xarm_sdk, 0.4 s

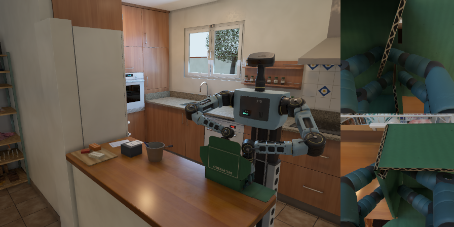R 389 -79 982, 41 -6 -91, 1 100 -6, 12, tips 18 -19 130, 19 10 128, -19 7 127, -19 -18 129. L 410 126 955, 0 -1 -100, 0 100 -1, 0, tips 19 -7 123, 19 -22 129, -19 -8 128, -19 7 129. Base. Camera 1491 662 1627, -67 -70 -23, -72 69 -1
right.set_servo_cartesian([389.4, -79.4, 982.0, -175.9, 24.2, -179.0])
right.set_gripper_position(94)
right.move_thumb(18.2, -18.8, 129.7)
right.move_index(18.6, 9.8, 127.9)
right.move_middle(-18.6, 7.4, 127.2)
right.move_ring(-18.6, -18.5, 129.4)
left.set_servo_cartesian([410.1, 125.6, 955.4, -179.6, 0.1, -179.8])
left.set_gripper_position(0)
left.move_thumb(19.2, -6.7, 122.6)
left.move_index(18.6, -21.7, 128.9)
left.move_middle(-18.6, -7.9, 128.1)
left.move_ring(-18.6, 7.5, 128.5)
base.move(0.0, 0.0, 0.0)

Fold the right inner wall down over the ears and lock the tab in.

right.set_servo_cartesian([389.5, -77.1, 978.9, -176.0, 23.7, -178.8])
right.set_gripper_position(135)
right.move_thumb(18.2, -18.4, 129.6)
right.move_index(18.6, 13.7, 130.0)
right.move_middle(-18.6, 12.6, 129.4)
right.move_ring(-18.6, -18.3, 130.0)
left.set_servo_cartesian([410.2, 125.5, 948.9, -179.9, 0.1, -179.7])
left.move_thumb(19.4, -12.6, 118.6)
left.move_index(18.6, -17.4, 128.9)
left.move_middle(-18.6, -4.0, 126.8)
left.move_ring(-18.6, 3.6, 127.5)
base.move(-0.1, 0.2, 0.0)
